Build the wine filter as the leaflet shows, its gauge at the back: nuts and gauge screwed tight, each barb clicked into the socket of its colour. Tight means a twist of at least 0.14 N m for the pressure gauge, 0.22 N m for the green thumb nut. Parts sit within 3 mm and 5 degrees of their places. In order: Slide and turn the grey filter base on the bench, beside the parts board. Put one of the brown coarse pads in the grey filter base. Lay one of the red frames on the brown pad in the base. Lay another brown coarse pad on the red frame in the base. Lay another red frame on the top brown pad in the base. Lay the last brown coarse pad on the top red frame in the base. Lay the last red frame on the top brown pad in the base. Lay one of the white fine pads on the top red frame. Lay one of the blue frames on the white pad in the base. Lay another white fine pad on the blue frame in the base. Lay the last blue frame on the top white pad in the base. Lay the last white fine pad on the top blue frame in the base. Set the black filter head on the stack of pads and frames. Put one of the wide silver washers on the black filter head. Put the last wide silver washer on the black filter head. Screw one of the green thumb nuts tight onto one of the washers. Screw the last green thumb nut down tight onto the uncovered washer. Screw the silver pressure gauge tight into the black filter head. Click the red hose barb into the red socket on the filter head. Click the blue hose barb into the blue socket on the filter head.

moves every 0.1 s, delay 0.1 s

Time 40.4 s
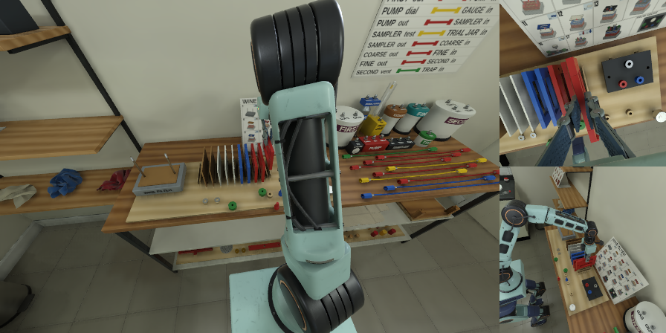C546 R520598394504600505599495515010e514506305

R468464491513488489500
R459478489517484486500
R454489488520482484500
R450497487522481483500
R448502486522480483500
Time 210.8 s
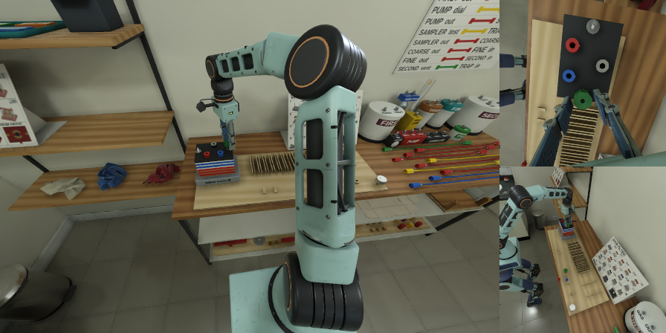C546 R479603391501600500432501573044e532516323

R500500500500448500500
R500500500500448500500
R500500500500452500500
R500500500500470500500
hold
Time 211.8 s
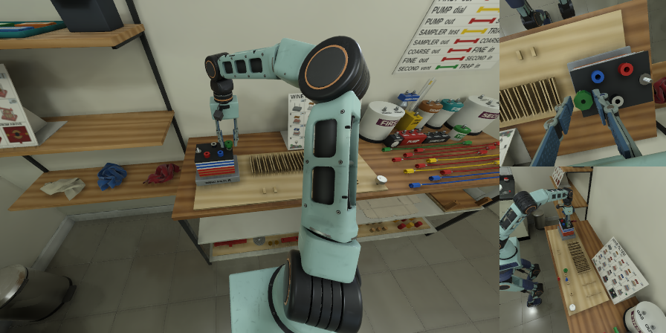C546 R479604391501600500401501486033e536520326

hold
hold
R501500500500504500500
R501500500500522500500
R501501500500542500500
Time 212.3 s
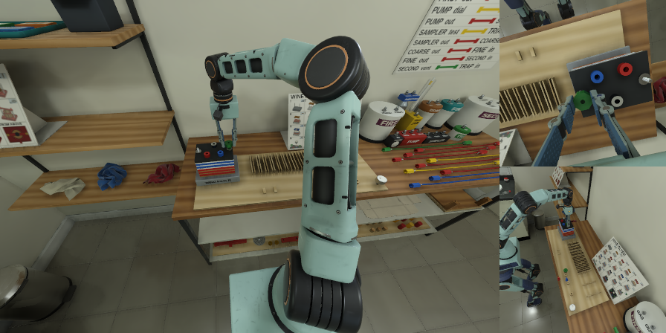C546 R479604391501600500400501492032e536519325

R501501500500551500500
R501501500500552500500
R501501500500552500500
R501501500500553500500e492496494
R501501500500553500500
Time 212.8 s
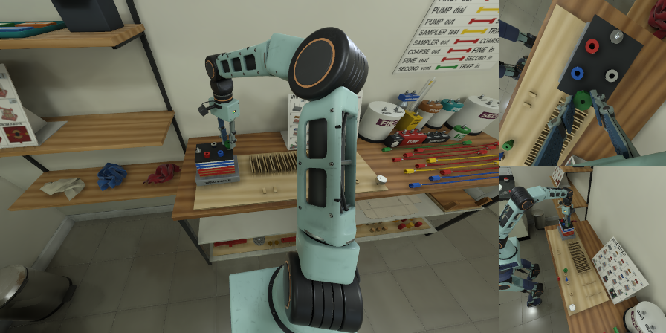C546 R479603391501600500435500576032e530516322

R501501500500552500500
R501501500500553500500
R501501500500553500500
R501501500500553500500
R501501500500552500500
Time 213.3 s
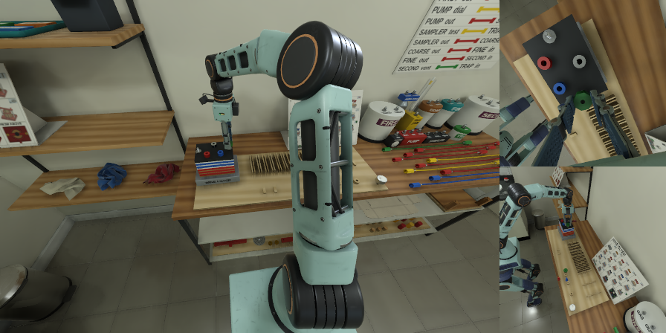C546 R479603391501600500527500596032e524513319

R501502500500552500500
R501502500500553500500
R501502500500552500500
R501502500500552500500
R501502500500553500500
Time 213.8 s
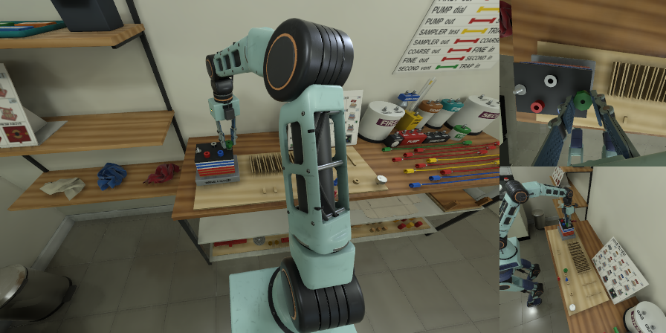C546 R479603391501600500595499531032e519512316

R501502500500553500500
R501502500500552500500e494499497
R501502500500552500500
R501502500500552500500
R501502500500552500500
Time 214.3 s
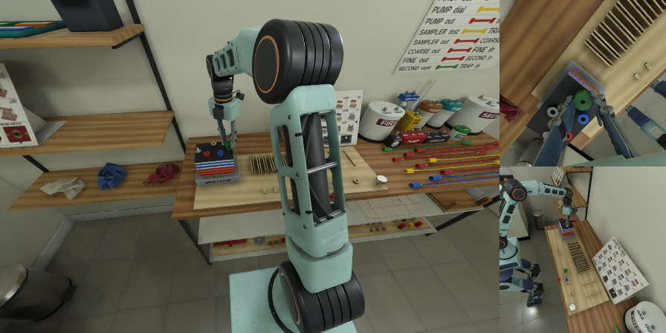C546 R479603391501600500578500438032e514511314

R501502500500552500500
R501502500500552500500
R501502500500552500500
R501502500500552500500
R501503500500552500500
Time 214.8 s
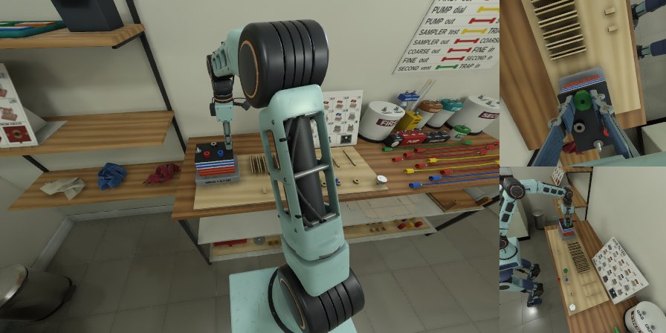C546 R479603391501600500492500400032e509511312

R501503500500549500500
R501503500500531500500
R501503501500511500500
R501502501500502500500
hold
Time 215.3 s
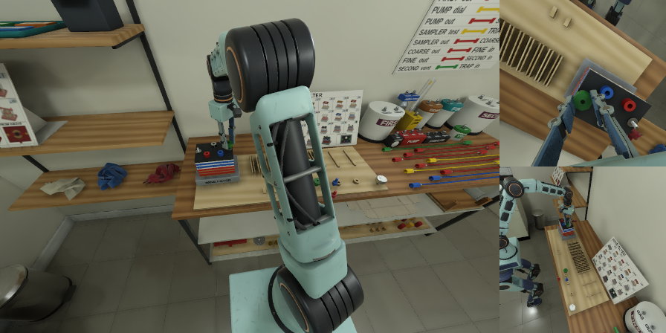C546 R479603391501600500440501420032e507511311

R501502500500500500514
R501502501500500500512
hold
hold
R499500499500496500500
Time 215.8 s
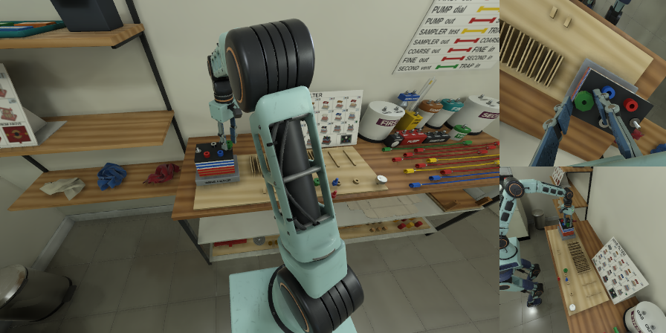C546 R479604391501600500439501421044e507511311

R499500499500478500500
R500500500500458500500
R501500500500449500500
R500500500500449500500
R499500500500448500500
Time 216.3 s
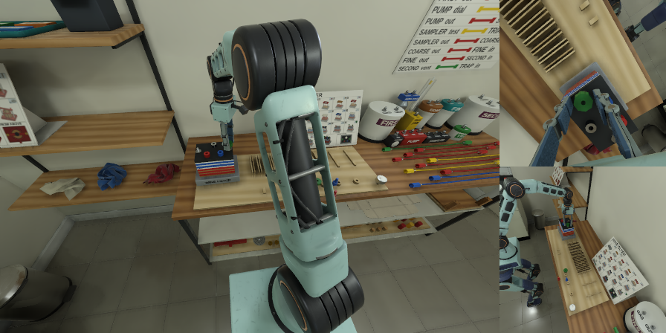C546 R479604391501600500497500400044e510511312

R500500500500448500500
R500500500500448500500e513500505
R500500500500448500500
R500500501500448500500
R500500500500448500500
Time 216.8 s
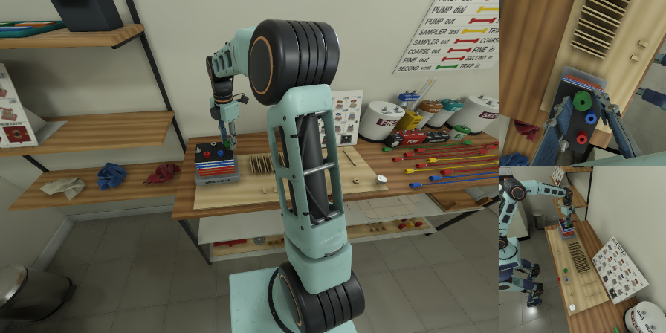C546 R479604391501600501581499442044e516511314

R500499500500448500500
R500500500500448500500
R500500500500449500500
R500500500499449500500
R500500500499449500500
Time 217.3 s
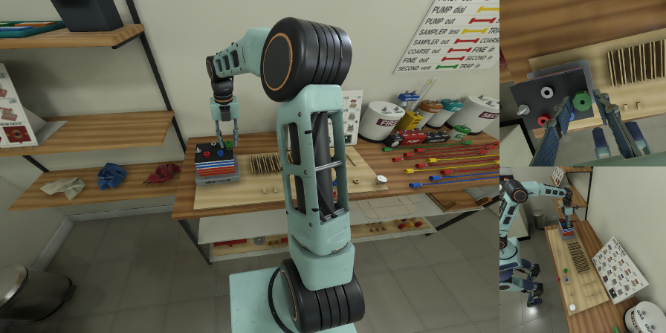C546 R479604391501600501593499535044e521512317

R500501500500449500500
R500500500501449500500
R500500500500448500500
R500500500500448500500
R500500500500449500500
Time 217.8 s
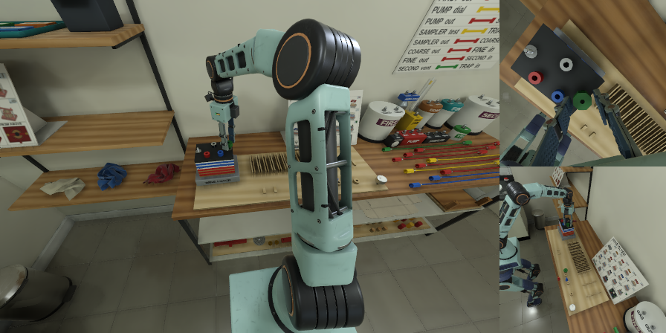C546 R479604391501600500523500597044e525514319

R500500499500448500500e513505507
R500500500500448500500
R501500501500448500500
R500499500500448500500
R500500500500448500500
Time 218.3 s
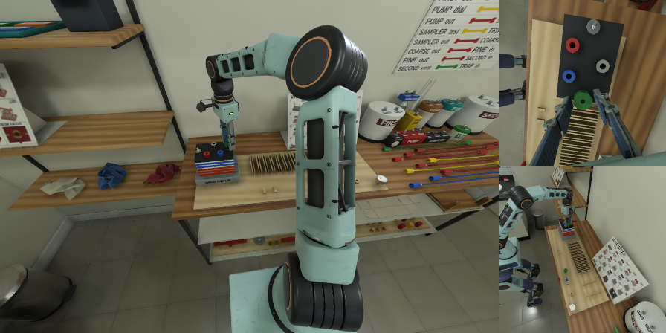C546 R479604391501600500431500573044e532516323

R500501500500449500500
R500500500501449500500
R500500500501452500500
R500500500500470500500
R500500500
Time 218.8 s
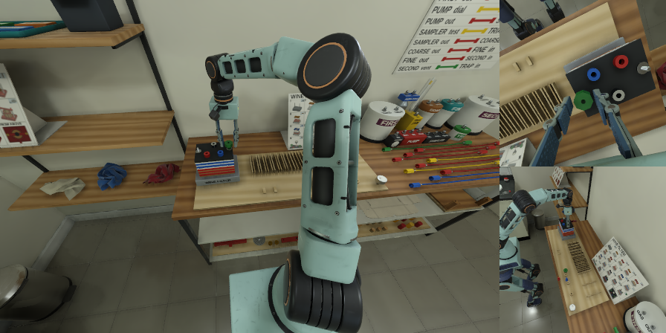C546 R479604391501600501400501490044e536519326

R500500500500499500500
R500500500500500500460
R500500500500500500460
R500500500500500500460
hold
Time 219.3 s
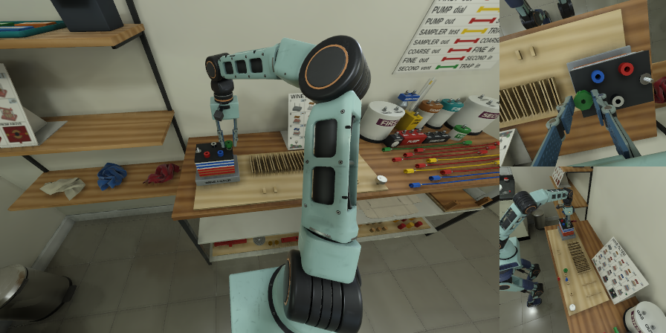C546 R479604391501600500401501486033e537519326

hold
hold
R501500500500504500500
R501500500500522500500
R501500500500541500500
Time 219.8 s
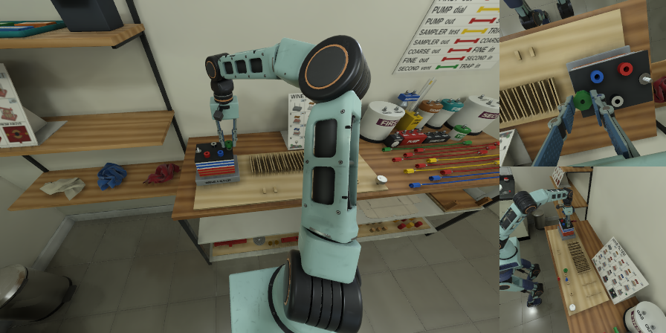C546 R479604391500600500400501492032e536519325

R501500500500551500500e492495495
R501500500500553500500
R501500500500552500500
R501500500500553500500
R501500500500553500500
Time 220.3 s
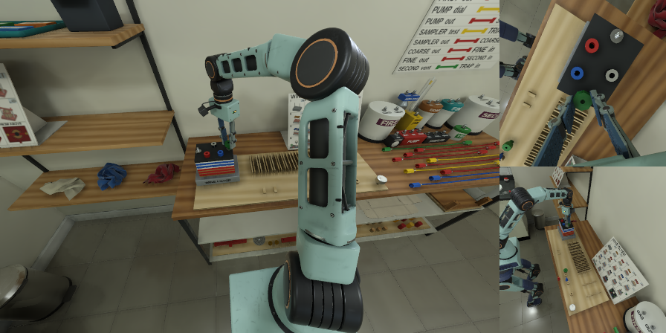C546 R479604391501600501435500576032e530515322

R501501500500552500500
R501501500500551500500
R501501500500552501500
R501501500500552501500
R501501500500552500500
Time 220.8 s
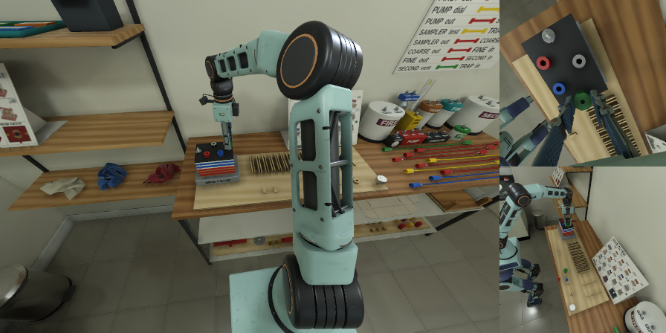C546 R479604391501600500527499596032e524513319

R501501500500552500500
R501501500500551500500
R501501500500552500500
R501501500500553500500
R501501500500552500500
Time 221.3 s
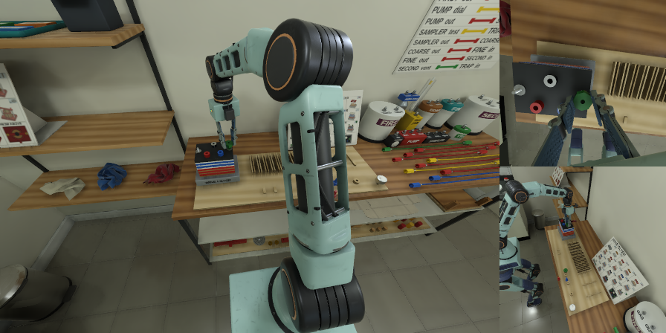C546 R479604391501600500595499530032e519512316

R501501500500551500500
R501501500500552500500e495499497
R501501500500552500500
R501502500500553500500
R501502500500552500500
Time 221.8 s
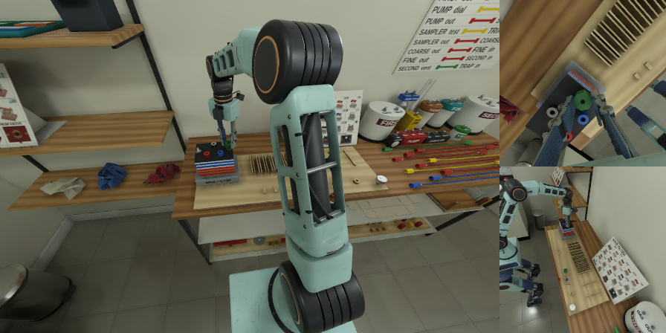C546 R479604391501600500578499438032e514511314

R501502500500552500500
R501502500500552500500
R501502500500551500500
R501502500500552500500
R501502500500552500500
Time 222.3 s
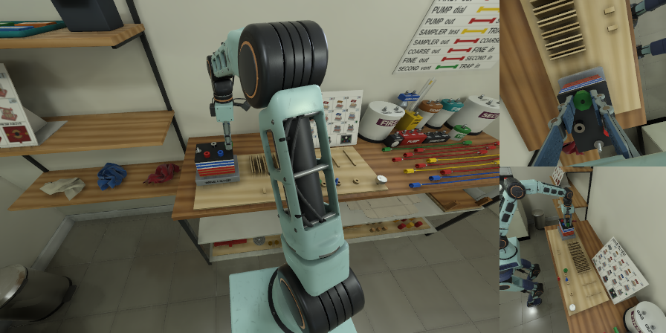C546 R479604391501600500492500400032e509511312

R501502500500549500500
R501502500500530500500
R501502500500510500500
hold
hold
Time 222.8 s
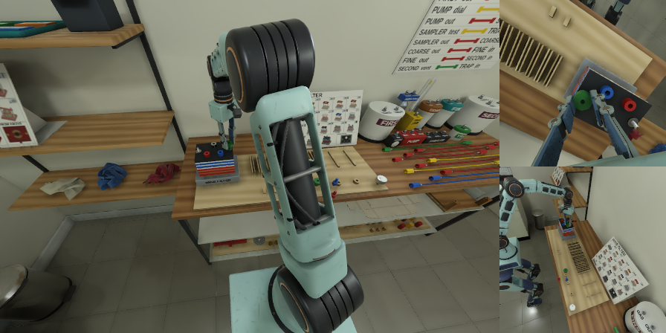C546 R479604391501600500439500421032e507511311

R501502500500500500514
R501502500500500500512
hold
hold
R499500500500487500500
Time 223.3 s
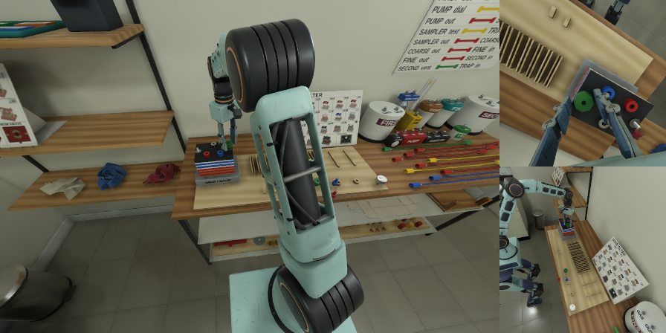C546 R479604391501600500439500421046e507511311

R500500500500467500500
R500500500500453500500
R500499500501448500500
R500499500501448500500
R500500500500448500500
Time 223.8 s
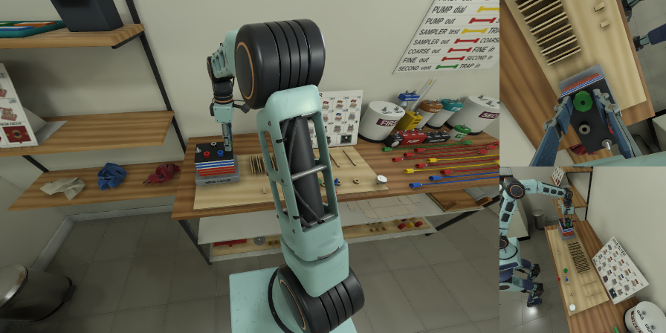C546 R479604391501600501516501401044e511511312

R500500500500448500500
R500500500500448500500
R500499500500449500500e512501506
R500500501500449500500
R500500501500448500500
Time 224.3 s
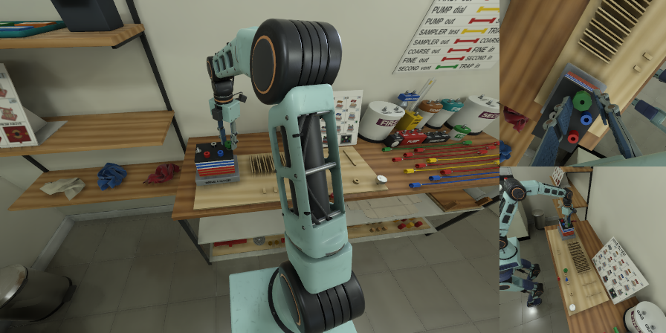C546 R479604391501600501591500459044e516511314

R500500500500448500500
R500500499500449500500
R500500500500449499500
R500500500500448499500
R500501500500448500500
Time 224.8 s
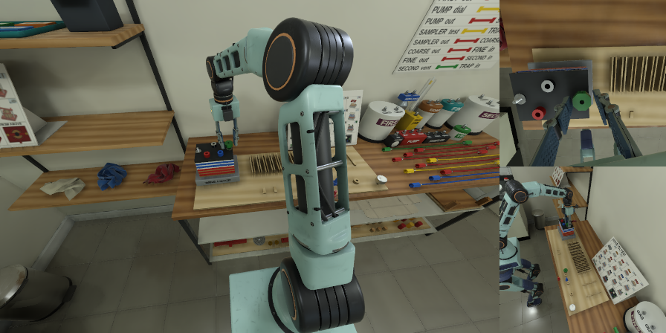C546 R479604391501600501585499553044e521512317

R500500500500449500500
R500500500500448500500
R500500500500448500500
R500500500500448500500
R500500500500448500500e512505508
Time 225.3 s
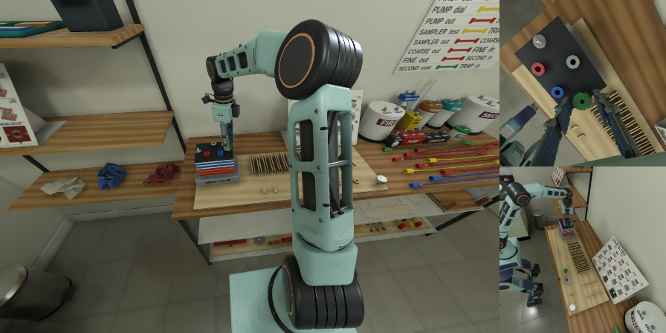C546 R479604391500600501503499600044e526514319

R500500500500448499500
R501500500500449499500
R500500500500448500500
R500500500500449500500
R500500500500448500500
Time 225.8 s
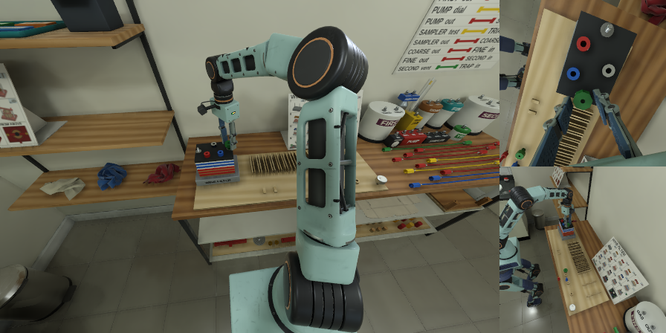C546 R479604391501600501419501558044e532516323

R500500500500448500500
R500500500500448500500
R500500500500460500500e511508507
R500500500500481500500
hold
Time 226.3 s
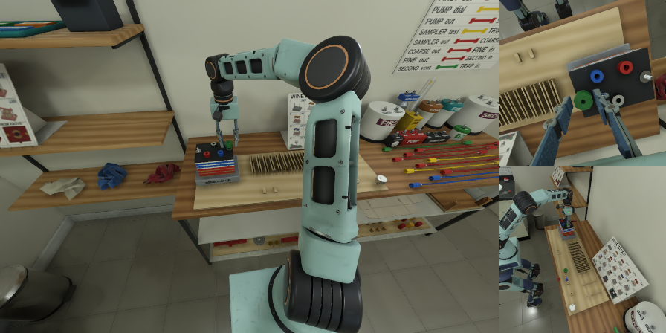C546 R479604391501600501401501486044e537520326

R499500500500500500500
R500500500500500500460
R500500500500500500460
R500500500500500500460
R501500500500501500467
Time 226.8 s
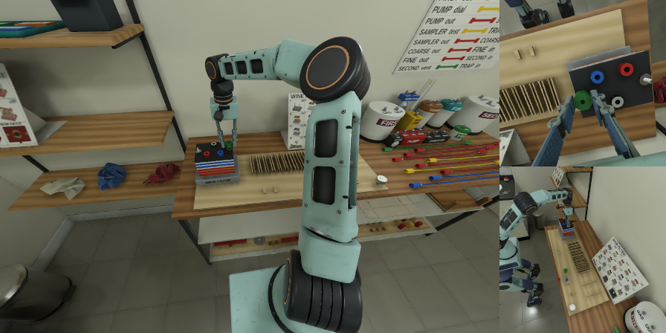C546 R479604391501600500401501486033e537520326

hold
R501499500500500500500
R501500500500512500500
R501500500500534500500
R501500500500549500500
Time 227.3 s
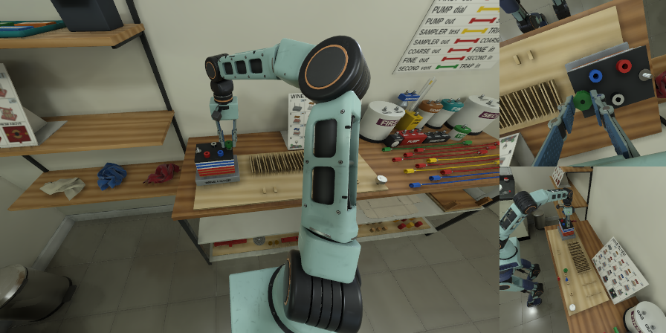C546 R479604391501600501400501510032e535519325

R501500500500554500500
R501500500500554500500
R501500500500554500500
R501500500500555500500
R501500500500554500500
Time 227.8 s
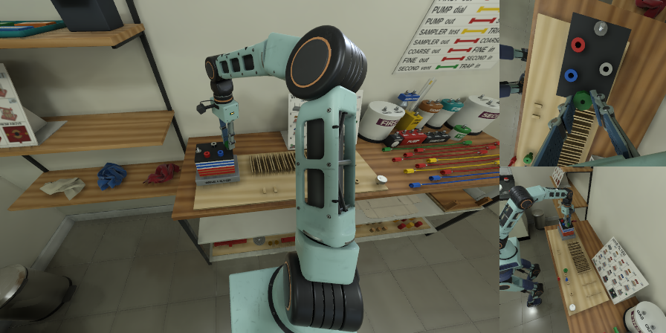C546 R479604391501600500457500590032e529515321

R501500500500554500500
R501501500500555500500
R501501500500555500500
R501501500500554500500e494497496
R501501500500554500500
